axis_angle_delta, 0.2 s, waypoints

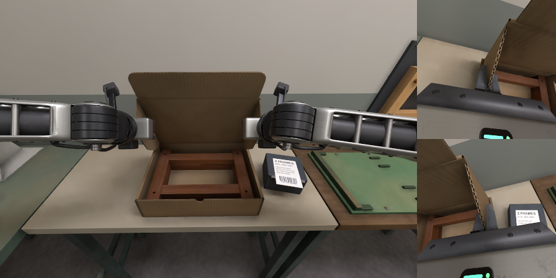R 523 -136 1073, 78 1 -62, 0 -100 0, 3. L 520 187 1074, 78 1 -62, 2 -100 0, 3. Base. Head 0 37. Camera 126 0 1349, 80 0 -60, 0 -100 0

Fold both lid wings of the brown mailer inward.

right position: -1.8 0.0 -2.2; rotation: 0.00 -1.00 0.00 0.5; gripper: 0.4
left position: -1.8 0.0 -2.3; rotation: 0.00 -1.00 0.00 0.5; gripper: 0.4
base: 0.0 0.0 0.0
